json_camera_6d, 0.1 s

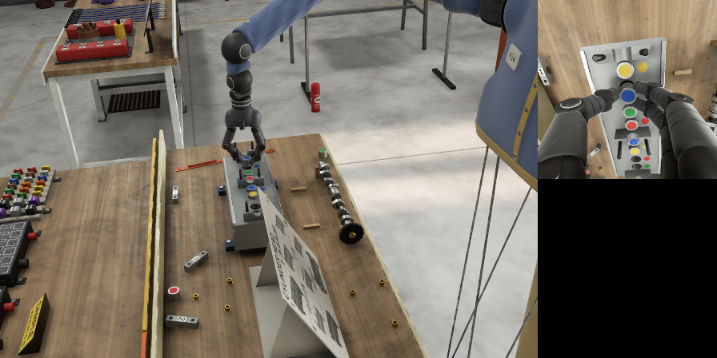R -72 -70 1896, 5 85 53, 100 -3 -6, 18, tips 0 -23 176, 15 18 178, -15 18 178. Base. Camera 1081, -5 -85 -52
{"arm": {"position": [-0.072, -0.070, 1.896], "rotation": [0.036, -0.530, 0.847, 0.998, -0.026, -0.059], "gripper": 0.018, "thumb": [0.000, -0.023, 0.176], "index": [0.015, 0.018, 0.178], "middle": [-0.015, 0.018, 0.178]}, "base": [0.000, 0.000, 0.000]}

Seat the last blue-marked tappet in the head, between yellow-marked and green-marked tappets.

{"arm": {"position": [-0.073, -0.070, 1.897], "rotation": [0.036, -0.529, 0.848, 0.998, -0.026, -0.058], "gripper": 0.003, "thumb": [0.000, -0.006, 0.169], "index": [0.015, 0.003, 0.172], "middle": [-0.015, 0.006, 0.173]}, "base": [0.000, 0.000, 0.000]}
